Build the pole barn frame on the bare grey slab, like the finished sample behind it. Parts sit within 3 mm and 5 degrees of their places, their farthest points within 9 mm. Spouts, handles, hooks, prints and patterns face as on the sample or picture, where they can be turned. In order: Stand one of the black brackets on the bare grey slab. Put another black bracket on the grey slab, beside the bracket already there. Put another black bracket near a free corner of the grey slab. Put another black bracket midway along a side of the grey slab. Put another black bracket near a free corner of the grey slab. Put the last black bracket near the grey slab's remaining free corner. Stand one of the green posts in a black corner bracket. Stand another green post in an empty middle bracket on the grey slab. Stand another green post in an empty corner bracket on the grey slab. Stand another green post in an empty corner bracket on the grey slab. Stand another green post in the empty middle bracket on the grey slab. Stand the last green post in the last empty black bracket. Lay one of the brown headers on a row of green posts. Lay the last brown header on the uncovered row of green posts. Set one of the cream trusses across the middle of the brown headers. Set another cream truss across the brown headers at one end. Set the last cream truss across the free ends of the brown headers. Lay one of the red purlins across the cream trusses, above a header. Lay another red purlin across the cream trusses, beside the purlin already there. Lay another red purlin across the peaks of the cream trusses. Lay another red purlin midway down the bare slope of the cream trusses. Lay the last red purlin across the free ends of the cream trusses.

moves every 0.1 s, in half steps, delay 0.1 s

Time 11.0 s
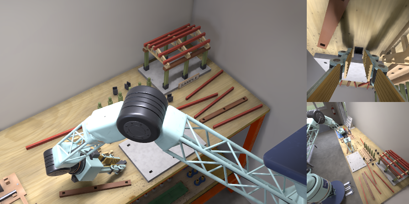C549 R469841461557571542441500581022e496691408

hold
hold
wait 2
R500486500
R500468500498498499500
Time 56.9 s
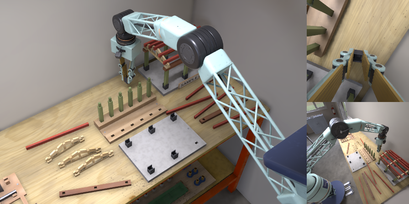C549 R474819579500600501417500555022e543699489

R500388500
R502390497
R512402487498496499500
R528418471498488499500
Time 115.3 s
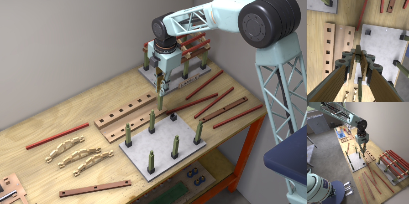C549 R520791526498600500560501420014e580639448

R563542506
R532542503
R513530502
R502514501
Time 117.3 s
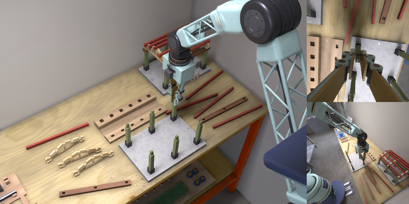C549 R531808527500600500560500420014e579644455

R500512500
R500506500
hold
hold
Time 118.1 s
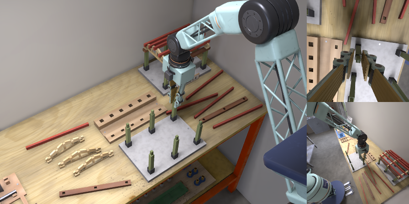C549 R531811527500600500560500420029e578645456

R500492500
R500480500
R500462500
R500448500
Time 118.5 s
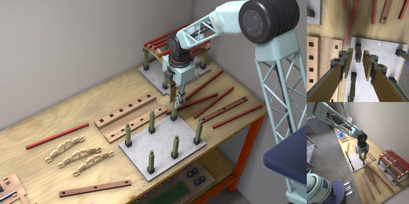C549 R531808527500600500560500420029e580643454

R502438501
R504434501
R518440506500502500509
R539454511
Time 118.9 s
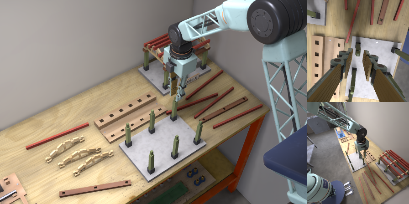C549 R532795527500600501560501420029e584638448

R563480519498502499500
R581508524498502499500
R593532528498504499500
R596544528
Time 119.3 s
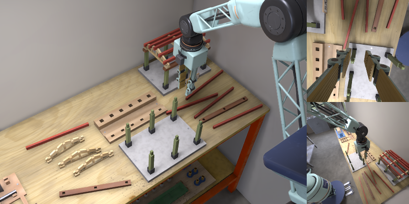C549 R546792531500600500559500419038e592637450

R592552527501504498500
R587554526
R588556525
R588558525502502497500
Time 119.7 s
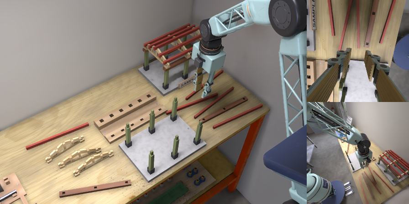C549 R565803537499600500557500418038e600639458

R588562525500504497500
R586562525501504498500
R581568524502504497500
R572572520
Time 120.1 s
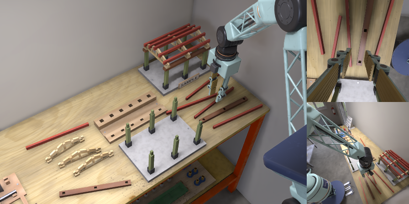C549 R583816542498600499555500416038e607645468

R559574518
R542568513
R523554506
R510538503502502497500
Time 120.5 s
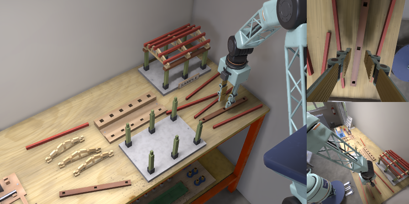C549 R595831545499600499554500416038e610652478

R503520500
R500506500501500498500
hold
hold
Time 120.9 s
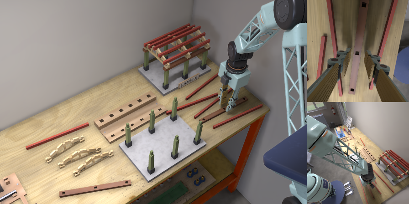C549 R595835546500600500554500416038e609653480

hold
R500508500
R497518500
R497528500
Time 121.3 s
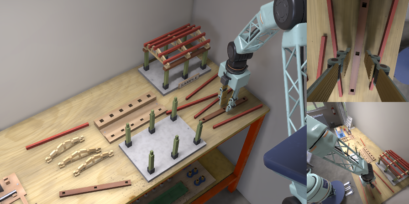C549 R595836546500600500554500416038e609654481

R499530502500498500500
R500524500
R500514500
R500506500
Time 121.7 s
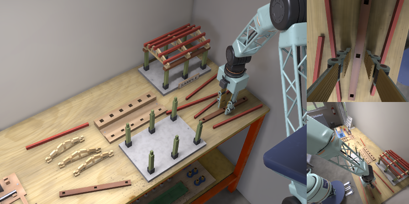C549 R595841546500600500554500416038e608657484

hold
hold
R501500498500500500462
hold
R500500500
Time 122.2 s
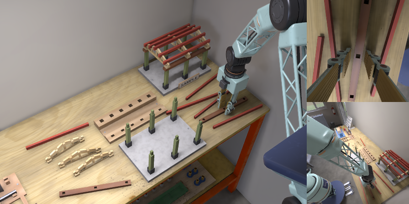C549 R595842546500600500554500416037e608657484

hold
hold
hold
hold
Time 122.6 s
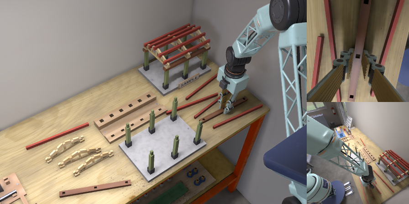C549 R595842546500600500554500416021e608657484

hold
R500486500
R500466500
R498436496
R493414493
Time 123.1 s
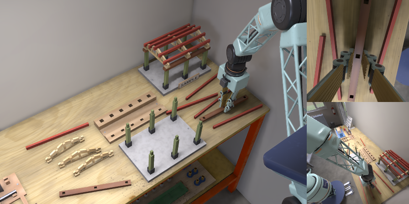C549 R595835546500600501554500416021e609653480

R479402478
R465406463
R452416448
R444428437497498500500
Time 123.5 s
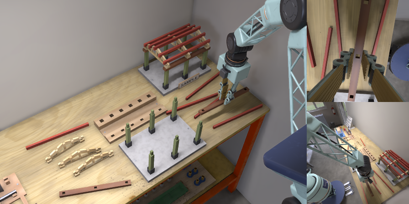C549 R589815539500600502554501416021e608641463

R437440430497496500500
R434446427
R432452423
R432454421496498502500
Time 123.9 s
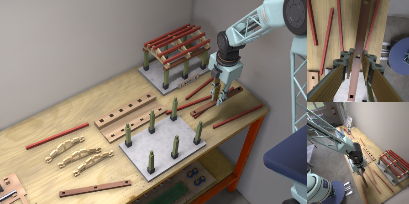C549 R575803524501600502556501417021e604633447

R429458421
R429460421496498502500
R429460421496498502500
R430460420496496502500
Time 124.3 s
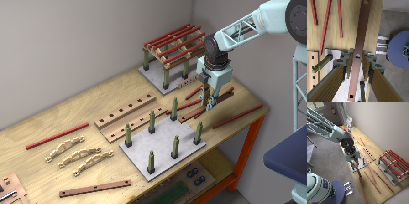C549 R561794507501600503557501418021e600627432

R430462420
R427464420495498504500
R427470420495498504500
R428476418
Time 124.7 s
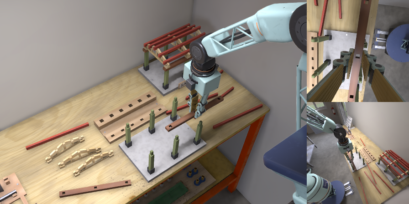C549 R546786491501600502558501419021e598623419

R429494421496498502500
R434512427
R450536446495498504500
R469550465495498504500
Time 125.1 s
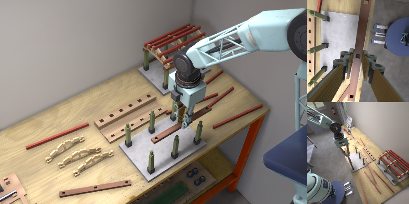C549 R533788476502600502559501419021e593623414

R485548484
R495532494
R501514498
hold
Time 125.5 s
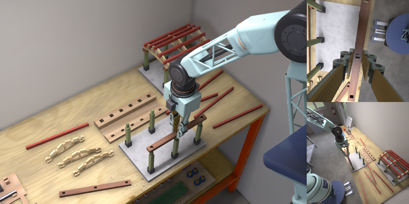C549 R531795474500600500560500420021e589625417

R500502500
hold
R500500500
hold
R500504500
R497512500500498500500
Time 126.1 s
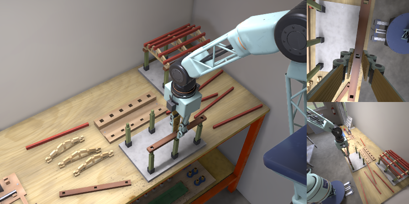C549 R531795474500600500560500420021e589625417

R497514500
R498512499
R500512500
R500518500
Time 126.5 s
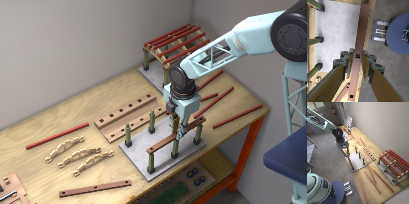C549 R531798474500600500560500420021e587626419

R502522501
R500526500
R500524500
R498522499
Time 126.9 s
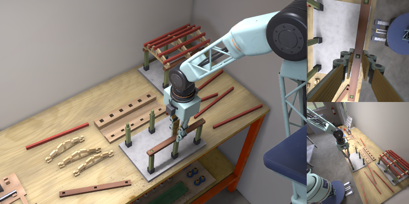C549 R531803474501600501560500420021e584628422

R500514500
hold
hold
hold
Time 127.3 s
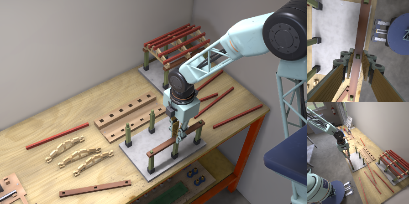C549 R531804474500600500560500420021e584628422

hold
R500512500500500500514
hold
hold
hold
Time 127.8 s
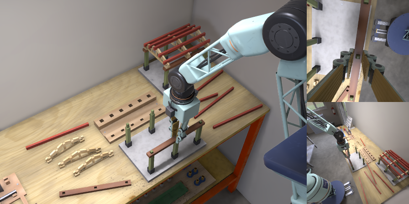C549 R530805474500600500560500420027e583628423

R500500500
R500486500
R500474500
R497452498
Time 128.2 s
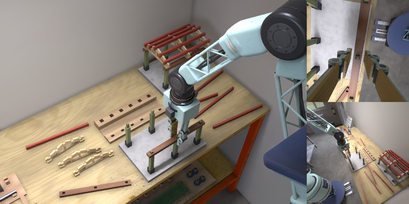C549 R530804474500600500560500420035e584627421

R487436493500502500503
R465436484500506500500
R438446473500510500500
R415470461498512499500
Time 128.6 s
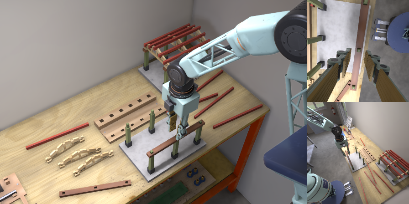C549 R526792472500600501558501418038e588624414

R401490456498514499500
R397510455497514500500
R398518453498514503500
R398524453498516503500
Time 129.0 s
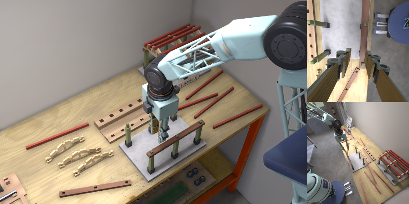C549 R506790463502600501549500413038e576628412

R398526453498516503500
R398530453498516503500
R401528453499514504500
R398530453499514504500
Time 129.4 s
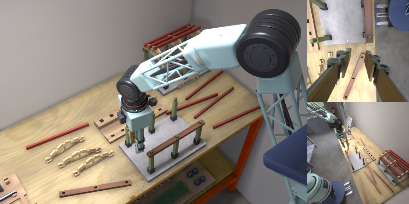C549 R485795453502600501539500408038e561634411

R398534453499514504500
R402540454498516506500
R404546455498516506500
R411556460499514504500
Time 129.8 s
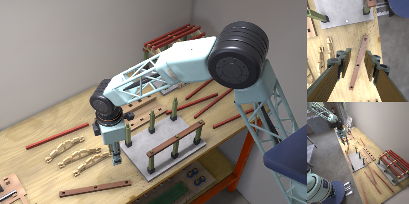C549 R464802444502600501529500404038e545643410

R418570463499512504500
R437586471499508504500
R460598481498506506500
R480598490
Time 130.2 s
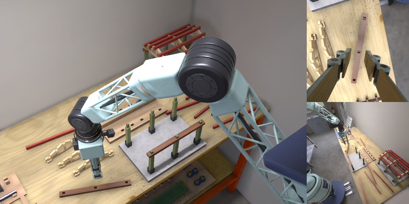C549 R449817437502600501521500402038e529654410

R494586495
R498562499
R500540500
R503520500
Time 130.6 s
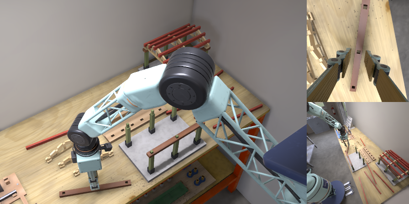C549 R447833436501600500520500402038e522661412

hold
R500502500500500500500
hold
hold
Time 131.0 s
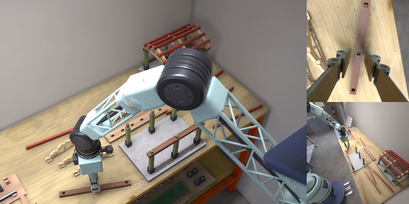C549 R448835436500600500520500402038e522661412

R501506498
R501514496
R499524494
R500528497
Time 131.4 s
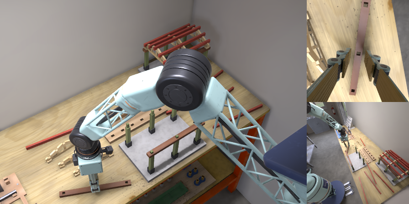C549 R448837436500600500520500402038e520663412

R498526499
R500518500
R500508500
R500502500
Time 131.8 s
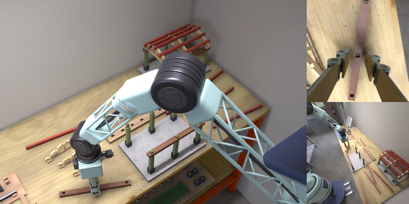C549 R448841435500600500520500402038e518665413

R500500500500500500462
hold
R500500500
hold
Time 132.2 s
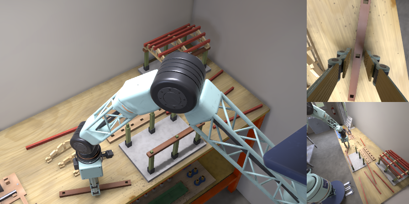C549 R448841435500600500520500402024e518665413

hold
hold
hold
hold
R500486500
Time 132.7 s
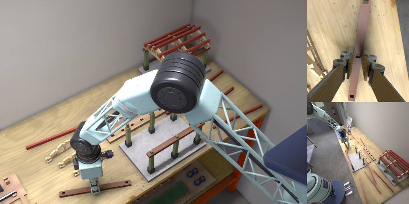C549 R448841435500600500520500402021e518665413

R500468500
R500438500
R502416504
R511400515500498500500
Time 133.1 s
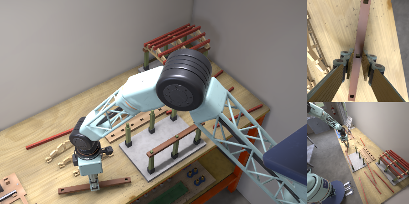C549 R448830436500600500520500402021e524659411

R523402529498494499500
R538414547500492497500
R550424561500490497500
R556438570500488497500
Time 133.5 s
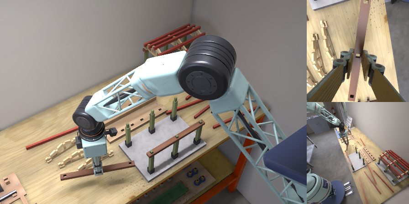C549 R455811444499600500526500403021e538648412

R559446575500488497500
R562452577501488498500
R565456581502486497500
R565460581502486497500
